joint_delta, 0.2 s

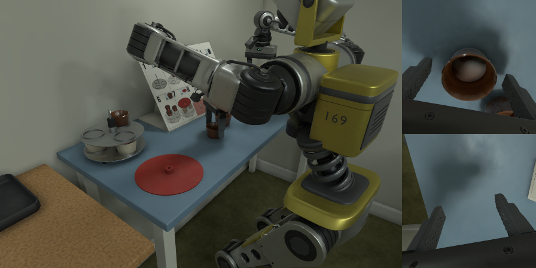R joints 97 63 -78 119 -78 104 -49, 365 -251 171, 0 0 -100, 96 29 0, 70. L joints 106 14 -114 109 -81 66 -21, 354 12 34, 1 0 -100, 93 -37 0, 98. Torso joints 349. Base. Camera -244 647 463, 64 -61 -46, -69 -72 0

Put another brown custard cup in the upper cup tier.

L500500500500500500500496 B500500500
